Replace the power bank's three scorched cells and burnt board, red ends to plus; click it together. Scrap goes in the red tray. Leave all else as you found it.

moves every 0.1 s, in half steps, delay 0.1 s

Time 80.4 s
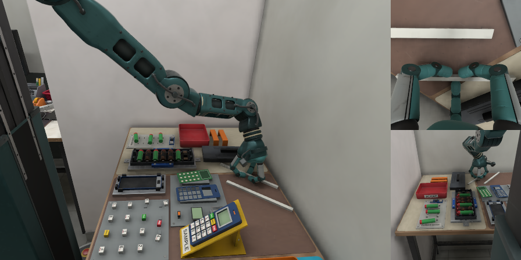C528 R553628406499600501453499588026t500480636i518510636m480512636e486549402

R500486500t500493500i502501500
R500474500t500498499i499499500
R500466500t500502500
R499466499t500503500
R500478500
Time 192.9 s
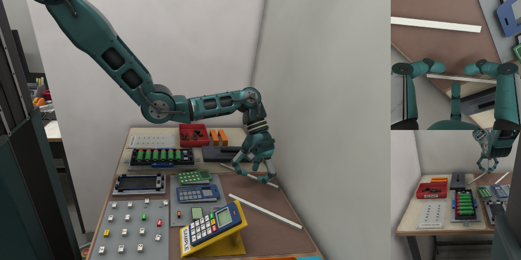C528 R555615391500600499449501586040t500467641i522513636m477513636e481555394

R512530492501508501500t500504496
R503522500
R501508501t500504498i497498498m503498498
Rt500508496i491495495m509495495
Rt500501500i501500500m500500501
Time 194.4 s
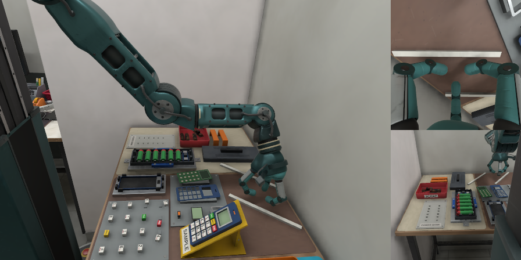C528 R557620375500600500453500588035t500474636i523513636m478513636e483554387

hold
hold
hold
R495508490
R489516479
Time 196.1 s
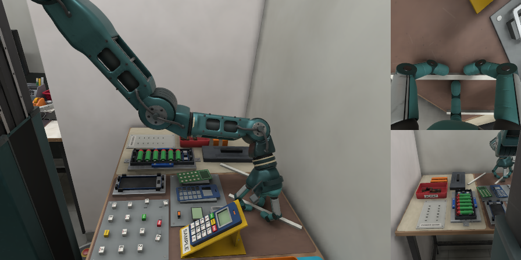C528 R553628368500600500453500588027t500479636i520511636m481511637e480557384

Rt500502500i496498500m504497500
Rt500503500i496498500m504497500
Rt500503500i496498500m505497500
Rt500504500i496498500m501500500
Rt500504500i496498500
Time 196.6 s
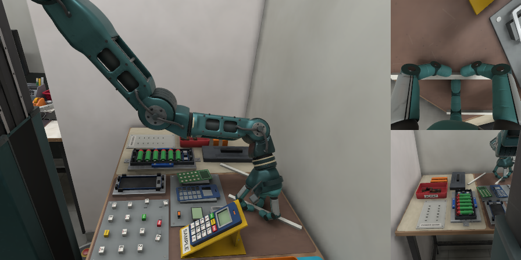C528 R553628368500600500453500588017t500483637i515509637m485508637e480557384

Rt500502500i495497500
Rt500499500i495497500
Ri495497500
Ri495497499
Ri494497499
Ri494496499
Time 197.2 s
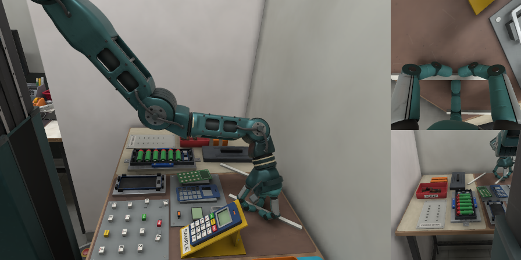C528 R553627368500600500453500588015t500483637i511506638m484509638e480557384

Ri494496498
Rt500505497i492495493m508495495
Rt500511493i486492487m515491489
Rt500514490i481489481m520488483
Rt500510493
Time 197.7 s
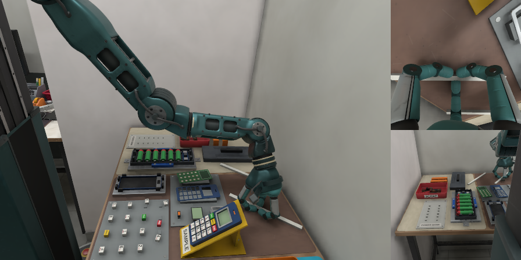C528 R553628368500600500453500588009t500489633i508505637m483510637e480557384

R501498499t500507495i484491484m520489485
R500490500
R499480501
R490466505500498500500
R479456511500494500500
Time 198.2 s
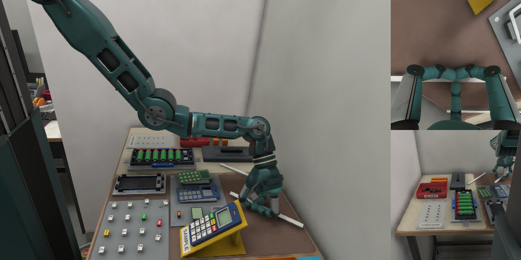C528 R552624369500600500453500588006t500491633i506503636m484509636e478558384

R458462527501488501500
R436476542501484501500
R419488551500480503500
R412490553499478501500
R411490555500478500500
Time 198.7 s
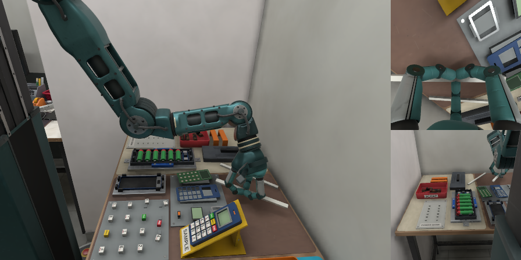C528 R538618378500600500442500581006t500491633i506503636m484509636e460568387

R413490556501478501500
R413490556501478501500
R413490556501476501500
R413490556501476501500
R413490556500478503500
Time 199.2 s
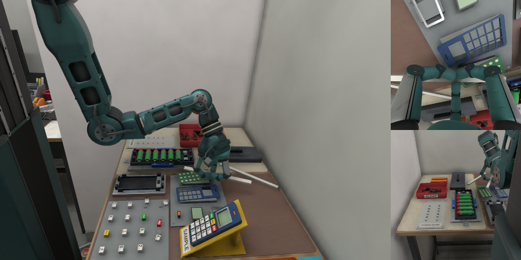C528 R513614394500600500425500566006t500491633i506503636m484509636e438573387

R413490556500478503500
R413490556500478503500
R411490555503478503500
R413490556503478503500
R414490555501478501500
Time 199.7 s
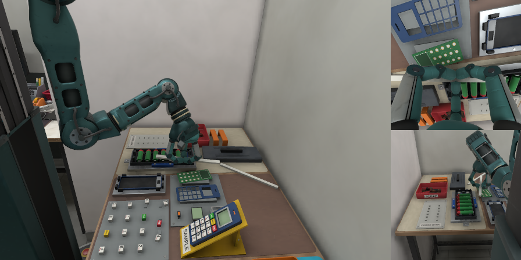C528 R492612407499600500414499551006t500491633i506503636m484509636e424574380

R419494551500480503500
R436508542500484503500
R456520531501488501500
R477530517501494501500
R491530508
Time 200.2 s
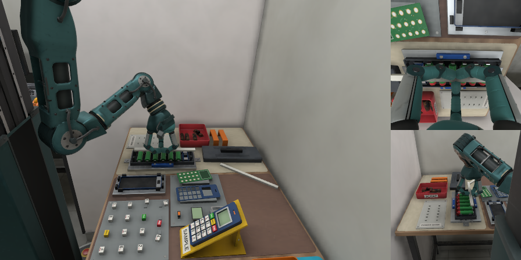C528 R475614418499600499407499538006t500491633i506503636m484509636e421573374

R497520503
hold
hold
hold
R500504500501502499500
R499510499501502496500
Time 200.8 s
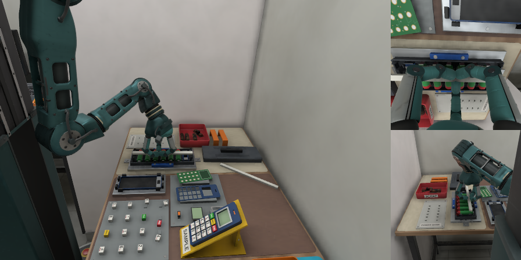C528 R474617418498600500407498538006t500491633i506503636m484509636e420573373

R499514499
R500516500
R500518500
R500520500
R500522500
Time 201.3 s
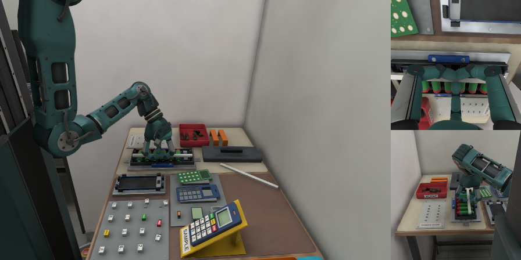C528 R474620418500600500408500538007t500492632i506504634m483510636e420573372

R500524500500502500500i485491488
R500522500
hold
Rt500505497
hold
hold
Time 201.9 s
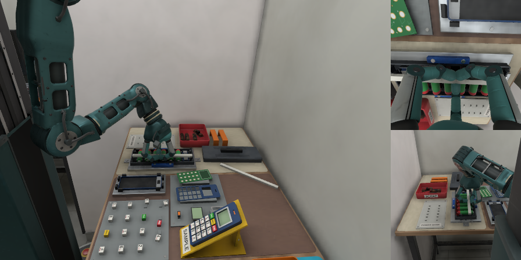C528 R474621418501600501408501539007t500492631i506504632m483510635e420572372

R500514500
R500508500
R500502500
R500498500
R500498500
Rt500505495
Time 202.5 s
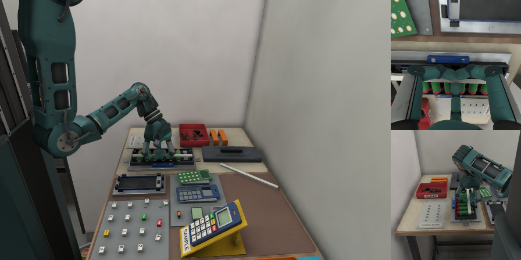C528 R474620418501600500408501539007t500492633i506503634m483510636e420573372

Ri485491487
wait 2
R500502500t500500498i492495492m516491490
R500504500t500491503i504502499m505497497
R501504501t500485504i513508502m498501501
Rt500486504i515509502m497502500
R499502501i514508503m496502501
R499500501t500494502m497502501
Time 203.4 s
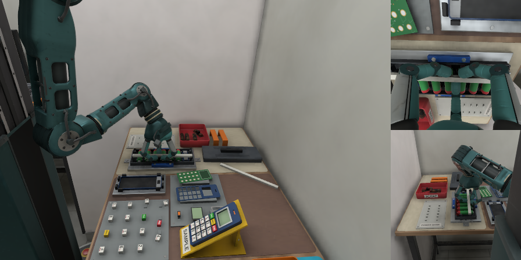C528 R474620419501600500408501539024t500480635i517510635m481511636e420573372

R500488500i505503502m499501501
R501474501t500496502i500500501
R501466501t500499500i498499500
R499466501t500501500
R499478499
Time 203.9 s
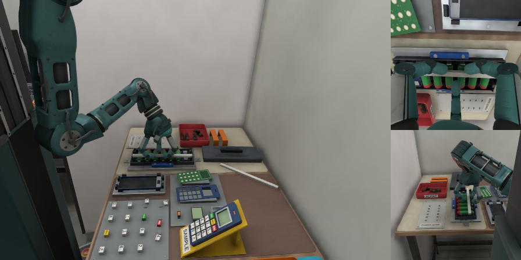C528 R474615419501600500408500539033t500475637i522512637m479512637e421573373

hold
hold
hold
R501502501500502500500t500498500i502501500m498501500
R501504501500504500500
R501520501499506501500
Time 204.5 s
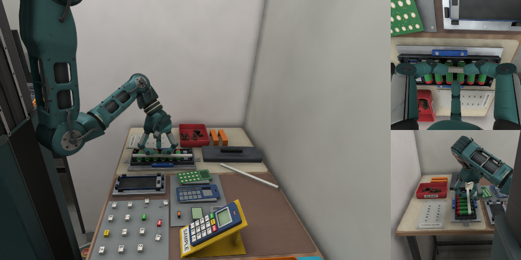C528 R474613419501600500408500540033t500475637i521512637m478512637e421573374

R503534500
R503532500500504500500
R500522500
hold
R500504500
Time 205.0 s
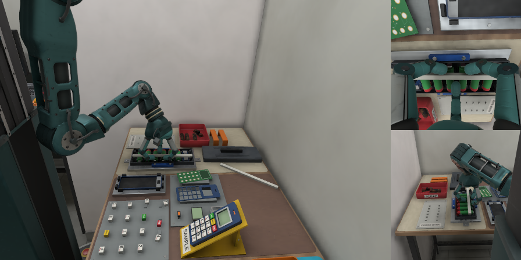C528 R474620419500600500410500543036t500474637i523513637m477513637e421573373

hold
hold
R500500497t500504500i497498500m503498500
Rt500506500i495497500m505497500
R500500497
Rt500504499i495497499m505497499
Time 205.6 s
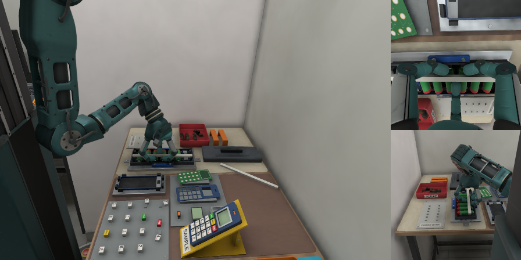C528 R474620419500600500410500543027t500479637i519511637m481511637e421573373

Rt500503499i495497499m505497499
Rt500503500i495497500m501500499
Rt500503500
Rt500503500i496498500
Rt500504500i496498500
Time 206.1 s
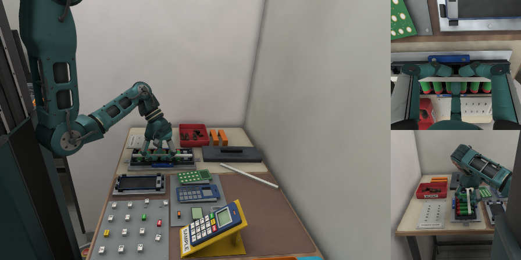C528 R474620419500600500410500543019t500483636i513508636m481511637e421573373

Rt500504500i496498500
Rt500504500i496498500
Rt500504500i496498500
Rt500504500i496498500
Rt500504500i496498500
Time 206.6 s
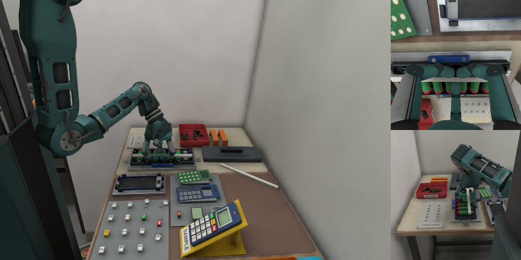C528 R474620418500600500410500543011t500489636i508505636m481511637e421573373

Rt500504500i501500500
Rt500505500
Rt500502499i497498498m504498498
Rt500506494i489494492m511494493
Rt500508492i485492489m514492490
hold
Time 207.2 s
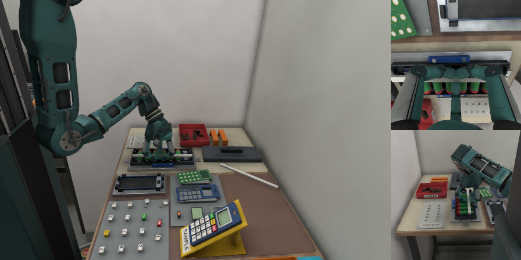C528 R474620418500600500410500543005t500493636i506503636m483510636e421573373

Rt500509493m513492491
hold
hold
R500496500
hold
R500496500
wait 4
R500492500
hold
Ri487492488m514492490
Rt500510491i485491486m516491488
Rt500512490i483490484m517490487
Ri483490483m518490486
R500496500500498500500
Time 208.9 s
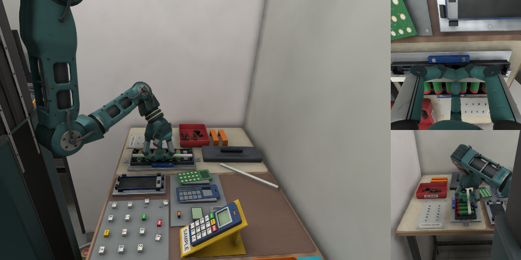C528 R474620418500600500410500543005t500493636i506503636m483510636e421573373

R500498500500496500500
R500498500501496501500
R501500499501496501500t500509492i487492488m513492490
Rt500508493i488493489m513493491
hold
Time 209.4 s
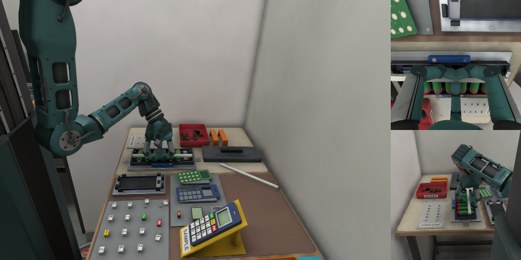C528 R474620419500600500408500540005t500493636i506503636m483510636e420573373

hold
R500502500t500506494i490494491m511493492
R500504500t500497498i500500496m506497496
Rt500487500i511506500m499501499
R499502501t500486502i515508502m497502501
R500502503t500484503i515509502m496502501
R500500503500500500500t500487503i513507502
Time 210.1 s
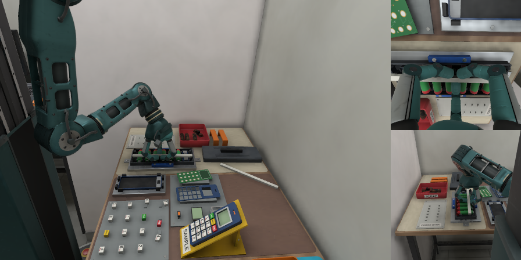C528 R474620419500600500408500540020t500482635i515508635m481511636e421573373

R499488501t500489503i510506502
R499474499t500496501
R500466500t500503499i500500501
R500466500t500505499i496498500
R500478500
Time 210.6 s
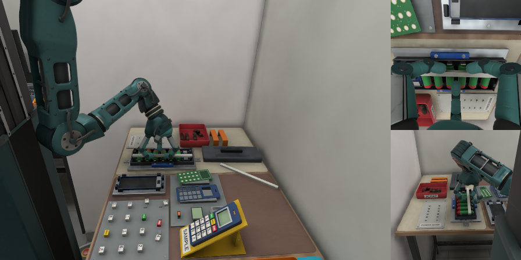C528 R474615419500600500408500540036t500473637i525514637m479512636e421573374

R500492500i497498500
Ri498499500
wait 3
R500502500
R500504500
hold
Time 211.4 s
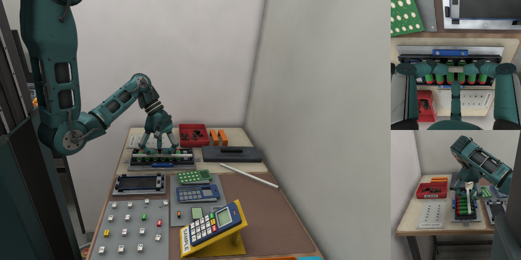C528 R474613419500600500408500540031t500476637i521512637m479512636e422573374

hold
hold
R503488500t500498500i502501500m498501500
R510476501500502500500
R530476500500508500500
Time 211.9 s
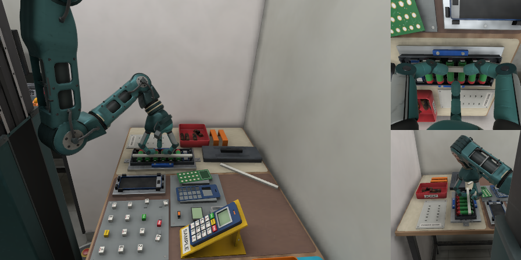C528 R475611419500600500409500541034t500475637i522513637m478513636e422573375

R552486498500512500500
R578498494500518500500
R596506494500522500500
R604508494499524499500
R606508495499526499500
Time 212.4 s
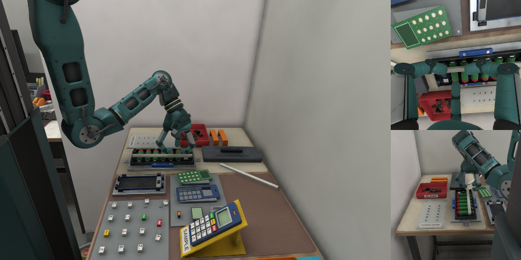C528 R495611418499600500417499555035t500474637i522513637m477513636e433574388

R607508494499526499500
R607508494500526497500
R604508494500524497500
R604508494500524500500
R604508494500526500500
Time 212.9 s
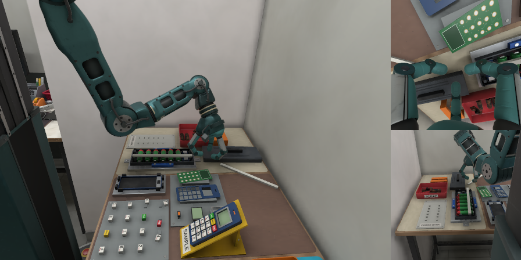C528 R523613416499600500431499573035t500474637i522513637m477513636e455568398

R604508494500526497500
R604508494500524497500
R602508494499524499500
R583516494499520499500
R561524495499514499500
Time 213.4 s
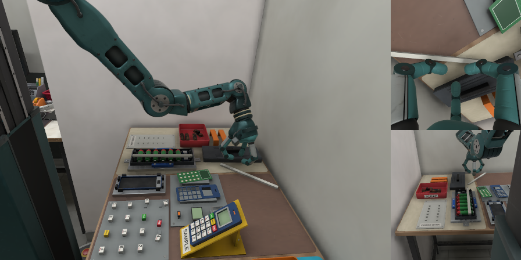C528 R551616414500600500450500586035t500474637i522513637m477513636e480553405

R531530498500508500500
R511530499
R500520500
hold
hold
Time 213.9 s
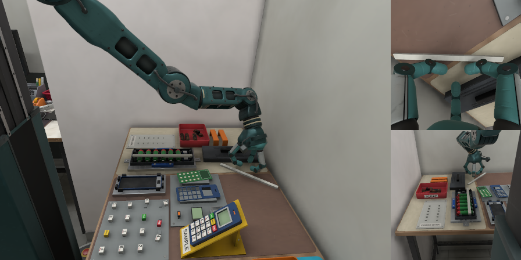C528 R554621414500600500452500588035t500474637i522513637m477513636e486547406

hold
R492506491500502500500
R486512480500504500500
R481520473500504500500
R484524475501504499500
R489526485
